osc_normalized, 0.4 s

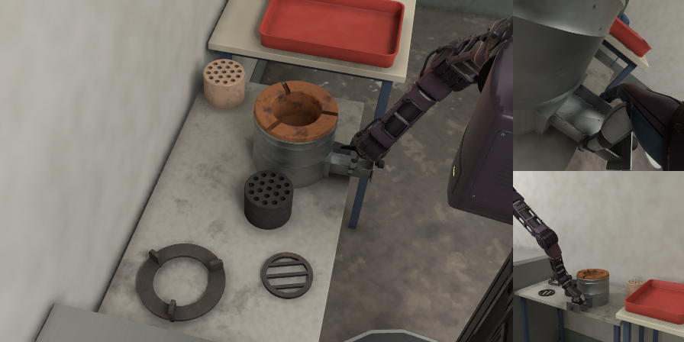R 321 -407 42, 15 0 -99, 14 -99 2, 72, tips 13 -1 104, 20 84 105, 5 83 105, -9 36 47, -18 35 43. Base. Camera 209 699 1243, 21 -62 -76, -94 -35 2

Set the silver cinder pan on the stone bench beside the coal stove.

[0.000, 0.000, 0.000, 0.000, 0.000, 0.000, -1.00, -0.001, -0.070, -0.011, 0.000, 0.034, -0.006, 0.000, 0.044, 0.000, 0.001, -0.014, 0.032, -0.002, -0.006, 0.020, 0.000, 0.000, 0.000]
